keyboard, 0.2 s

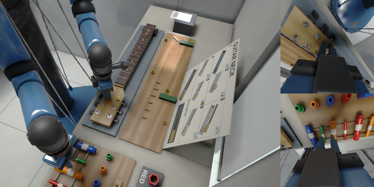R -206 659 192, 0 100 0, -35 0 -94, 23. L -118 684 474, 0 100 0, -31 0 95, 14. Base. Camera 742, 3 82 57, 100 -3 0

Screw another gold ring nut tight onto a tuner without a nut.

L> e26 x14
